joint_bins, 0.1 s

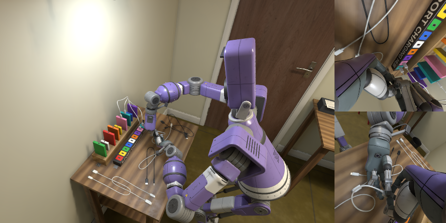R joints 107 22 -84 80 93 -78 -50, 521 -25 121, 9 -31 -95, -26 91 -32, 3, tips 18 34 106, 18 58 108, 7 45 63, -10 44 56. L joints 57 39 -67 118 -8 -33 -123, 503 -24 124, 73 -61 30, -19 24 95, 6, tips 15 -35 125, 24 -55 127, 6 -56 126, -10 -40 66. Torso joints 399. Base. Camera 176 765 1049, 24 -71 -66, -92 -38 8

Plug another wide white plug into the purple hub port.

128 128 128 128 128 128 128 0 128 128 128 128 128 128 128 128 128 128 128 128 128 128 128 128 128 128 128 0 130 117 121 127 134 125 127 133 124 128 128 127 128 128 128 128
